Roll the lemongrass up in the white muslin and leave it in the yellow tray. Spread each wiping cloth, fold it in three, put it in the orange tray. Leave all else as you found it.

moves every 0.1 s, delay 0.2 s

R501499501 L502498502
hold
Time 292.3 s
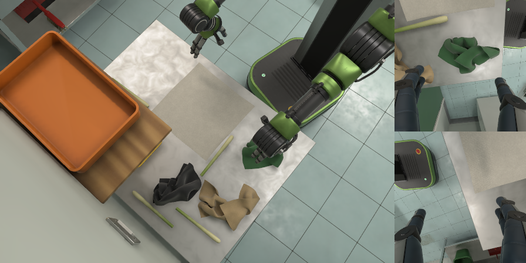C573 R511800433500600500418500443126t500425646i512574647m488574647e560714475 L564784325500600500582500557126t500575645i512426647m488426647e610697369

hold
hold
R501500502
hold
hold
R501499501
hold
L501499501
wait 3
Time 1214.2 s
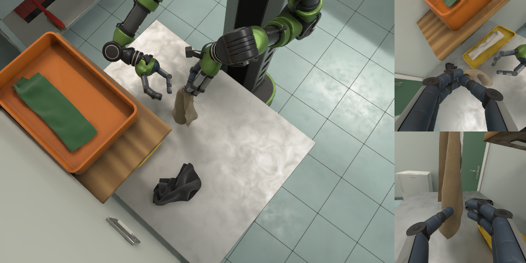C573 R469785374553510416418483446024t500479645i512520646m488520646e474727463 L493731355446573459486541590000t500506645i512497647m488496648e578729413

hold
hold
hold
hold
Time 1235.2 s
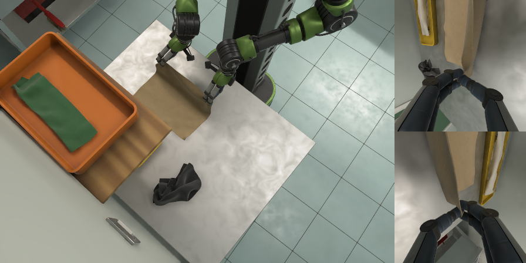C573 R467804416438572469452434443000t500498645i512504647m488504646e486726505 L512804376457575450553566553000t500505645i512497647m488496647e606723415

R515519517501499498500 L515519518
R514518517 L514518517
R513518516501500499500 L513517515
R512517513501500499500 L512517513
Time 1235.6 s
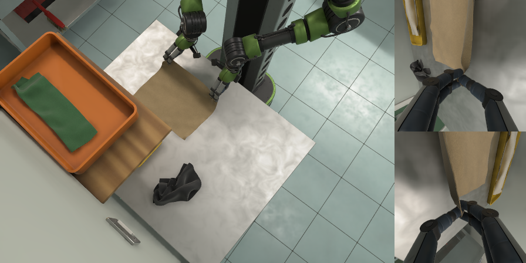C573 R472811422439573469451435442000t500498645i512504647m488504646e483725507 L518811382457576452554565554000t500505645i512497647m488496647e610721411

R510517511 L510517511
R508515509 L509516510
R506513507 L506513507
R504510505 L504509505
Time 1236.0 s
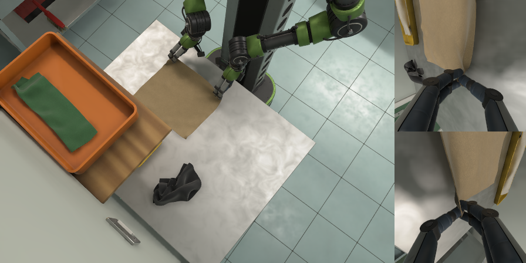C573 R476817426439574470451435441000t500498645i512504647m488504646e480725507 L521817386457576452554564554000t500505645i512497647m488496647e611721408

L502505503
hold
hold
hold
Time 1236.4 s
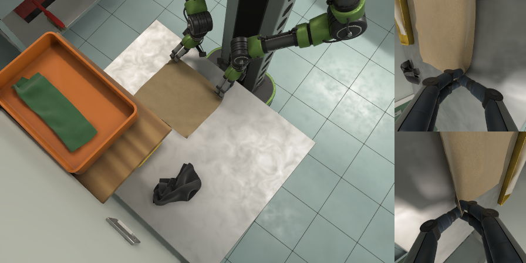C573 R477819428440574470451436441000t500498645i512504647m488504646e480725506 L523819388457577452554564554000t500505645i512497647m488496647e611721406

hold
hold
L499500500
hold
hold
L500500500
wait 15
R501499501t500521486i500481489m500483490 L501499501t500478487i500518489m500520489
R501498502t500507494i500494495m500495496 L501498502t500492494i500505495m500507495
R502498503t500486500i500512499m500513499 L502498502t500512500i500488499m500488499
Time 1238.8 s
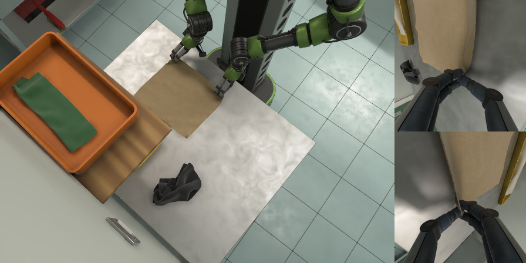C573 R477819428440574470451436441000t500498645i512504647m488504646e480725506 L522819387457577452554564554000t500505645i512497647m488496647e611721407

R502498503t500479501i500518500m500517500 L502498503t500517501i500481500m500478500
R502498502t500478502i500522500m500518501 L502498503t500523502i500477500m500478500
R502497502t500483501i500515500m500515501 L502497503t500515501i500485500m500486500
R502497502t500492501i500507500m500509501 L502497502t500507500i500493500m500495499
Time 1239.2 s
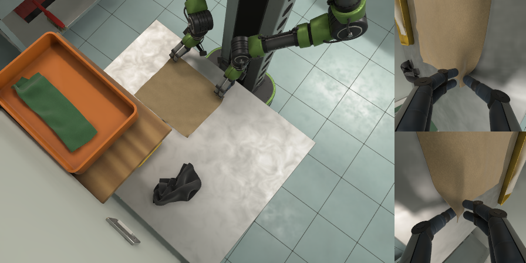C573 R477819428440574470451436441022t500480645i512519647m488518646e479725507 L523819388457577452554564554024t500521645i512481647m488478647e611721406

R503497502t500497500m500504500 L502498502t500501500m500499500
R502498502m500501500 L502498503
R502498503 L502498503
R502498503 L502497503
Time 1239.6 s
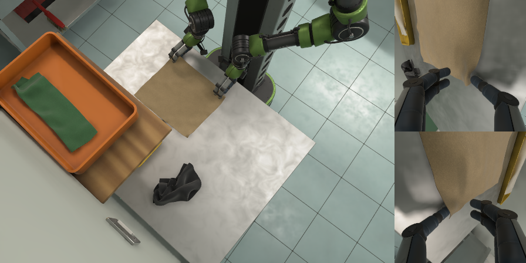C573 R478818429440574470451436441037t500472645i512526646m488526646e478725507 L524818389457577452554564554037t500528645i512474646m488473647e612720405

R503497503 L502497503
R504496505 L503497504
R505495506 L505496505
R504492506500499498500 L505493506501499499500
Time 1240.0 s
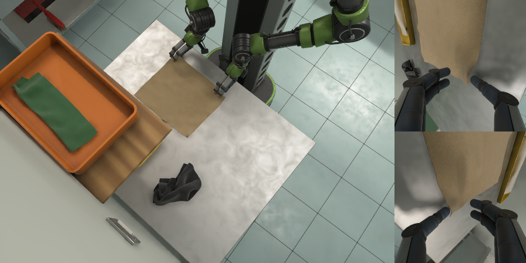C573 R479817430440574470451436441037t500472645i512526646m488526646e477724508 L524817390457577452554564554037t500527645i512474646m488473647e613720403

R503490504500498495500 L503490504503499498500
R500487501500496491500 L499487501505498497500
R498486498499494488500 L497485498507498496500
R496485496499493486500 L494484497508498495500
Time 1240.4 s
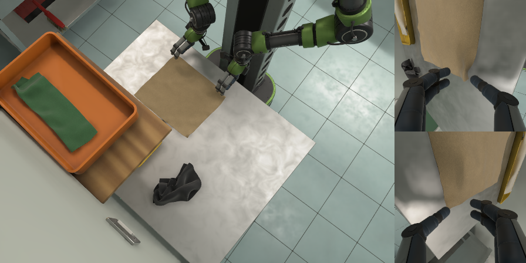C573 R480814431444577469449438440037t500472645i512526646m488526646e477723512 L526814391459579454555561556037t500527645i512474646m488473647e615719403

R495486495499493485500 L492485495509498494500
R494489493500494486500 L491489493510498493500
R493493491502495486500 L489493491511498492500
R492496488506497488500 L488497490511499491500
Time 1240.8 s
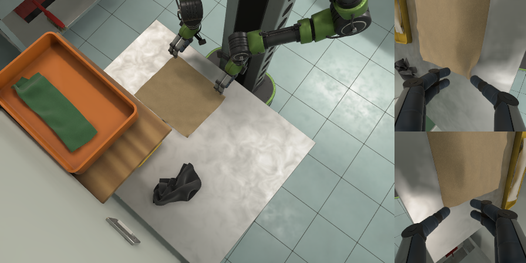C573 R479809430461585464444447436037t500472645i512526646m488526646e486721518 L523809390466586462558551564037t500527645i512474646m488473647e612720411

R490499486509498488500 L486499488511499490500
R488501482512499489500 L485501486511500490500
R486503481513500489500 L483503484511500490500
R486503479512500490500 L483504484511500491500
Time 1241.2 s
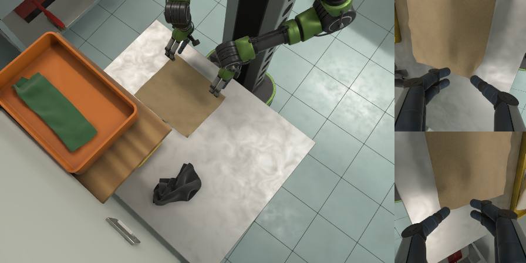C573 R476809426475592471439462430037t500472645i512526646m488526646e494724510 L519809387476593473562536570037t500527645i512474646m488473647e600725415

R486504480511501491500 L483505485510500491500
R488504483509500493500 L486504488508499493500
R491503488506500495500 L490503492505500495500
R495502494 L495502496503500497500
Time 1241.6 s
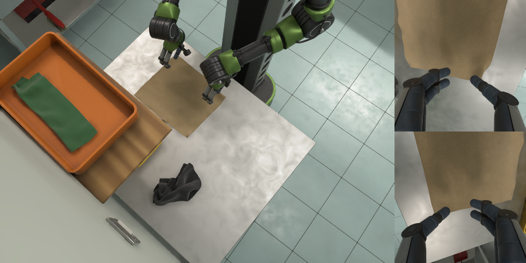C573 R472810419486598484436479427037t500472645i512526646m488526646e493728494 L513811382486598485565520574037t500527645i512474647m488473647e585728412

L499501499
hold
hold
hold
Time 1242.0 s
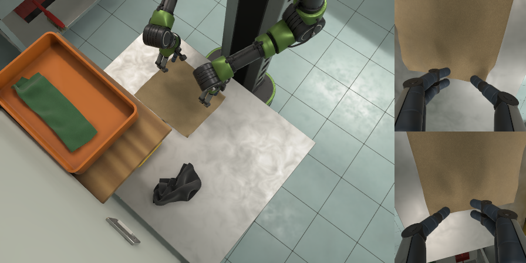C573 R470811417489598486435482426037t500472645i512526646m488526646e492729490 L512811380489599488565517574037t500527645i512474646m488473647e581729411

hold
hold
R500504500502500499500t500498500i500502500m500502500 L500504499501500499500t500502500i500498500m500498500
R500509499503500498500 L499509499502500498500
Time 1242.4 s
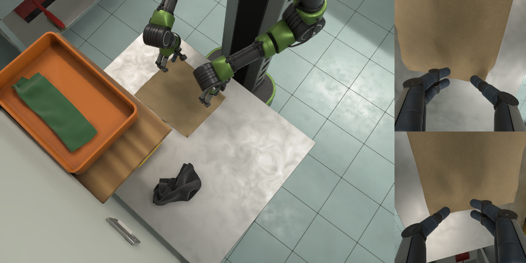C573 R470811417489598486435482426037t500472645i512526646m488526646e492729490 L512811380489599488565517574037t500527645i512474646m488473647e581729411

R499516498505501496500m500502500 L498515498505500496500
R498520498507501494500 L497520497507500494500
R498519498506501494500 L498519497506500495500
R499515499504500496500 L499515498504500496500
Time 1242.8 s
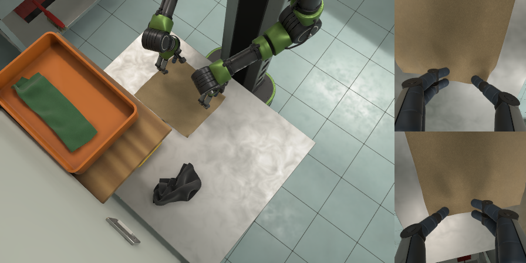C573 R470816417492599492434489426041t500470645i512528647m488528646e490729485 L512816380493599492566510575040t500529645i512472647m488472647e576730408

R500512500503500498500 L500511500503500498500
R501510501502500498500 L501509501502500498500
R501507501502500498500 L501507501502500498500
R501505500502500498500 L500506501
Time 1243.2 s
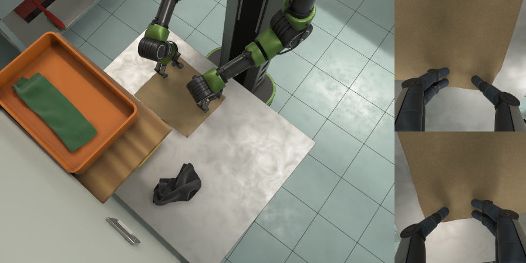C573 R470821417497600496434495425041t500470645i512528647m488528646e489730479 L511821379497600497566504575040t500529645i512472647m488471647e571730406

L500503500501500499500
hold
R500500501 L500500500
hold
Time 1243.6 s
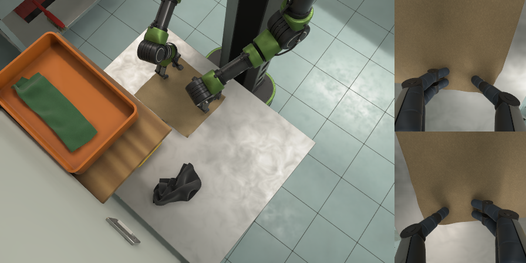C573 R470822416499600498433498425041t500470645i512528647m488528646e488730477 L511822379499600498566502575040t500529645i512472647m488471647e569730405

hold
R500500500t500504500i500495500m500495500 L500500500t500495500i500505500m500505500
R499500499 L499500499
R498500498t500504500i500495500 L498500498i500505500m500505500
R498500497t500504500i500495500m500495500 L498500498t500496500i500505500m500505500
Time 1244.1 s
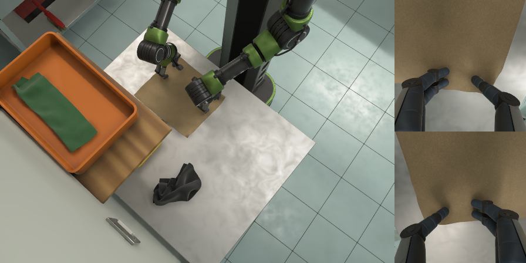C573 R470822417499600498433498425037t500472645i512526647m488526646e488730477 L511822379499600498566502575036t500527645i512474647m488474647e569730404

R498500497t500504500i500495500 L498500498t500496500i500505500m500505500
R498500498t500504500i500495500m500496500 L498500498t500496500i500505500m500505500
R498500498t500504500i500495500m500495500 L498500498t500496500i500505500m500505500
R498500498t500504500i500495500 L498500498t500496500i500505500m500505500
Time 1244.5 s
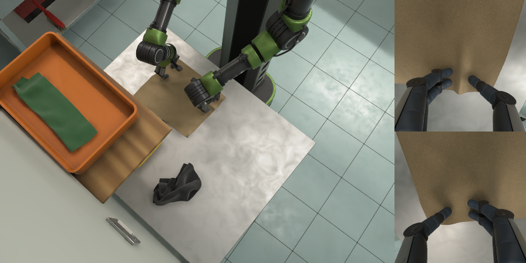C573 R469822415499600498434498425027t500477645i512520647m488521646e487730476 L510822378499600498566502575025t500522645i512480647m488479647e568730404

R498500498t500504500i500495500m500495500 L498500498t500496500i500505500m500505500
R498500498t500504500i500495500m500495500 L498500498t500496500i500505500m500505500
R498500498t500504500i500495500m500495500 L498500497t500496500i500505500m500505500
R498500498t500504500i500495500m500495500 L498500497t500496501i500505500m500505500
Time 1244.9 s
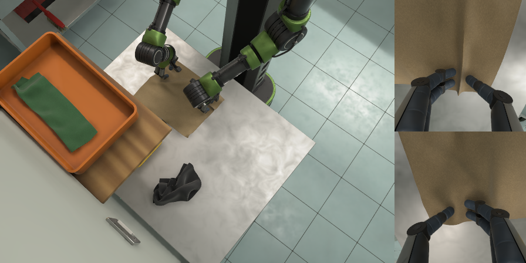C573 R468822414499600498434498425017t500482645i512515647m488516646e487730475 L509822377499600498566502575015t500517645i512485647m488485647e567730403

R498500498t500504501i500495500m500495500 L498500498t500496501i500505500m500505500
R498500497t500504501i500495500m500495500 L499500498t500496500i500505500m500505500
R498500497t500504500i500495500m500495500 L499500498t500495500i500505500m500505500
Rt500505500i500494500m500495500 L498500498t500495500i500505500m500505500
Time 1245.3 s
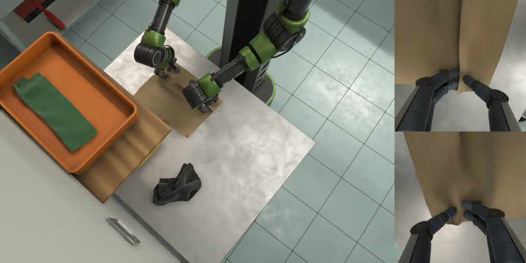C573 R467822414499600498434498425007t500486645i512509647m488511647e486729474 L509822376499600498566502575004t500512646i512491647m488491647e566729402

R499500499t500505500i500494500m500495500 Lt500495500i500506500m500506500
Rt500505500i500494500m500494500 Lt500499499i500507499m500506499
Rt500501499i500495499m500494499 L501501500t500493497i500506497m500506497
Rt500507497i500494497m500494497 Lt500482491i500513493m500513493
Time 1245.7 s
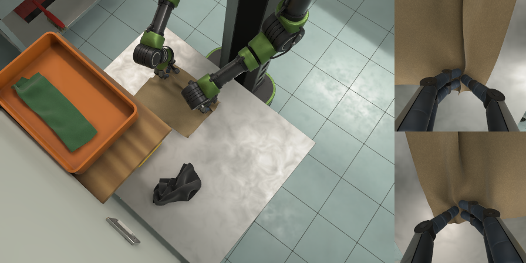C573 R466822413499600498434498425000t500490646i512504648m488507647e486729473 L508822376499600498566502575000t500510647i512494648m488494648e565729402

Rt500517492i500487493m500487493 Lt500473485i500519489m500519489
Rt500526486i500480489m500481490 Lt500473485i500521489m500521489
Rt500527485i500479488m500480489 Lm500520489
hold
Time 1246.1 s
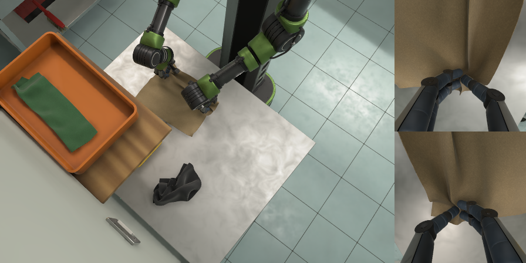C573 R466822412499600498434497425000t500491646i512503647m488504647e486729473 L508822375499600498566502575000t500508645i512496647m488496647e565729402

hold
hold
hold
R501499502499500501500 L501498501
R501496502 L501495501499501501500
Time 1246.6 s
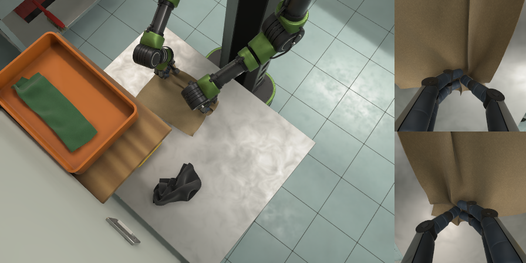C573 R466822412499600498434497425000t500492645i512503647m488504646e486729473 L508822375499600498566502575000t500508645i512497647m488496647e565729402

R501492502498500502500 L501491501498501502500
R501488502497500503500 L501487501497500503500
R501486502497500503500 L501485501497500503500
R501484502497500503500 L501484501496500503500
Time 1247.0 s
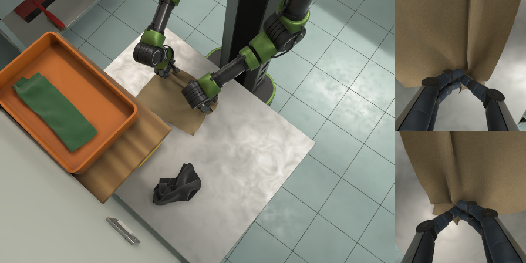C573 R466820412497600496434494425000t500492645i512503647m488504646e487730476 L508820376497600497566505575000t500508645i512497647m488496647e567730404

R500479500495500505500 L501480500494500505500
R499474500492500507500 L499475499492500507500
R498471499491499508500 L499471499491500507500
R498469499491499507500 L499469498492500507500
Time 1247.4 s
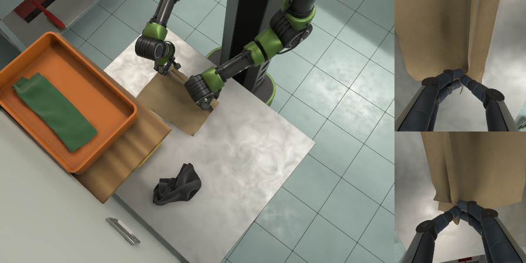C573 R466813412491599490434486426000t500492645i512503647m488504646e490730482 L508813375491599490566513574000t500508645i512497647m488496647e574730407

R498469498492500507500 L499469498492499507500
R497469497492500507500 L498469497492499507500
R497469497492500507500 L498469497492500507500
R497468497492500507500 L498468497492500507500
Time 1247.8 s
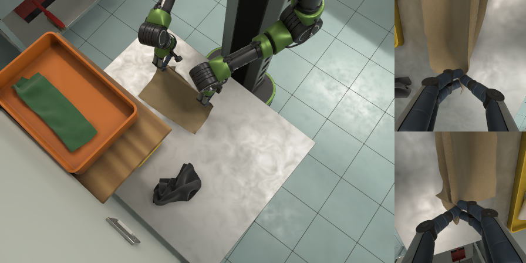C573 R465802411483596480436473428000t500492645i512503647m488503646e492729490 L507802374483597481564526573000t500508645i512497647m488496646e581729411

R497468497492500507500 L498467497491500507500
R497467498492500508500 L499467497491500508500
R497467498491500508500 L498467496491500508500
R497467497491500508500 L498467497491500507500
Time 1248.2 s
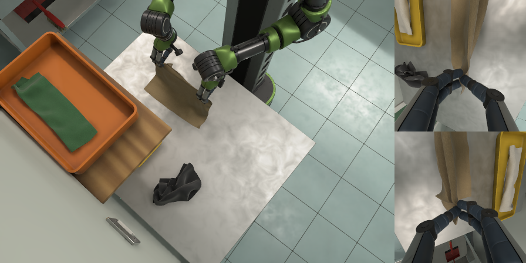C573 R464791410475592471439461431000t500492645i512503647m488503646e494728496 L506791373475592471561538570000t500508645i512497647m488496646e587728413

R497467497491500508500 L497467496491500507500
R497468497492500507500 L497468496491500507500
R497474497493500506500 L498474496493500506500
R498481498495500504500 L499481497495500504500
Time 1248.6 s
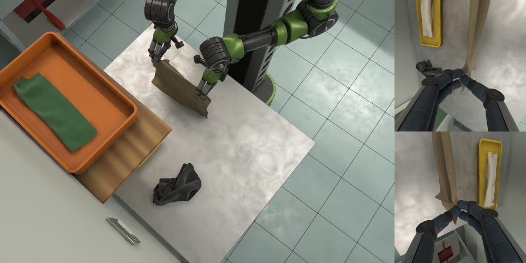C573 R462779408466586462443449436000t500492645i512503647m488503646e495727501 L504779371467586462557550565000t500508645i512497647m488496646e592727415

R499489499 L499489499
hold
hold
R500499501500500501500
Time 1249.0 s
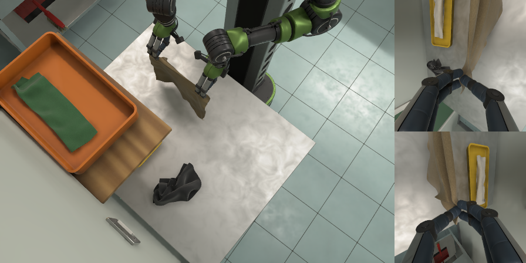C573 R462774408463583458445444438000t500492645i512503647m488503646e495726503 L504775370464583459555555563000t500508645i512497647m488496646e594726415

hold
R500500501
hold
hold
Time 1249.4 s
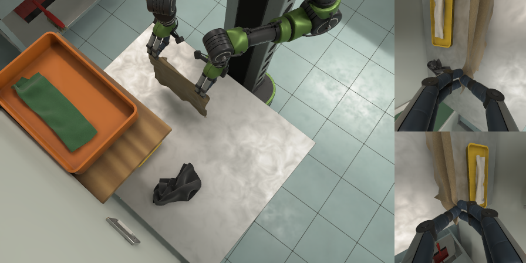C573 R462774408463583458445444438000t500492645i512503647m488503646e495726503 L504774370464583459555555563000t500508645i512497647m488496646e594726415

hold
hold
hold
hold
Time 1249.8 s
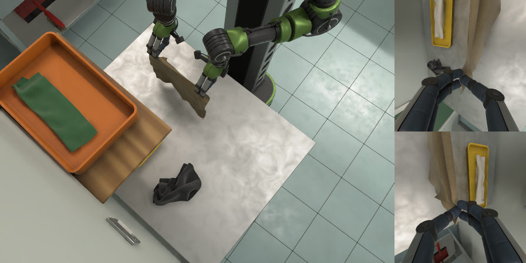C573 R462774408463583458445444438000t500492645i512503647m488503646e495726503 L504774370464583459555555563000t500508645i512497647m488496646e594726415

hold
hold
hold
hold
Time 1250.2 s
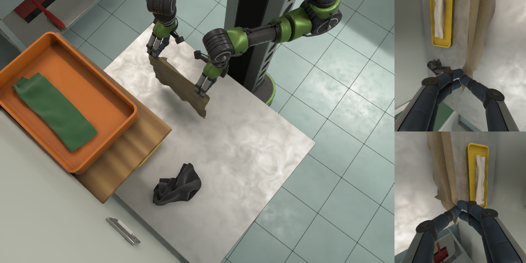C573 R462774408463583458445444438000t500492645i512503647m488503646e495726503 L504774370464583459555555563000t500508645i512497647m488496646e594726415

hold
hold
hold
hold
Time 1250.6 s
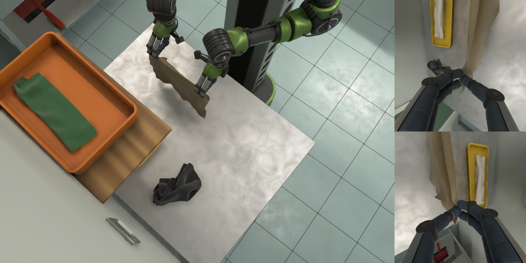C573 R462774408463583458445444438000t500492645i512503647m488503646e495726503 L504774370464583459555555563000t500508645i512497647m488496646e594726415

hold
hold
hold
hold
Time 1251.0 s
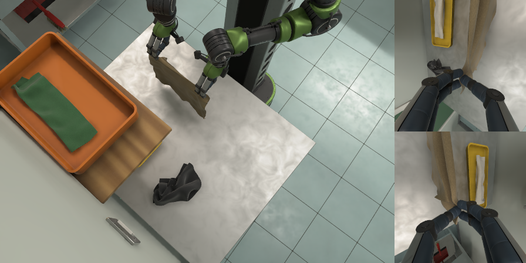C573 R462774408463583458445444438000t500492645i512503647m488503646e495726503 L504774370464583459555555563000t500508645i512497647m488496646e594726415

hold
hold
hold
B497495500
B491484500
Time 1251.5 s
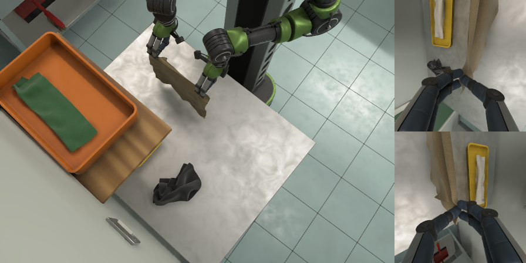C573 R462774408463583458445444438000t500492645i512503647m488503646e495726503 L504774370464583459555555563000t500508645i512497647m488496646e594726415

B483471501
L499498506499500500500 B477460501
B473453501
B471450501
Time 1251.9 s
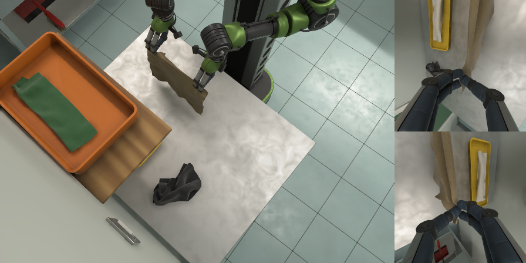C573 R458775418463583458446444437000t500492645i512503647m488503646e491726516 L500775381463584459555555563000t500508645i512497647m488496646e590726427

B472453501
B476459501
B482469500
B490481500
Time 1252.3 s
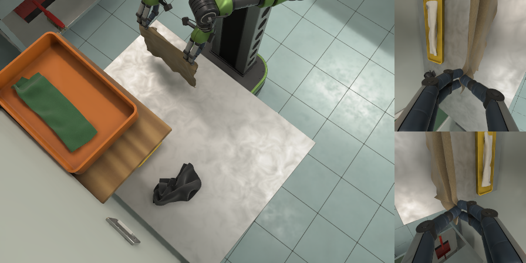C573 R450774444463583457445444438000t500492645i512503647m488503646e483726538 L492774407464583458555556563000t500508645i512497647m488496646e582726450

hold
R501500495
hold
hold
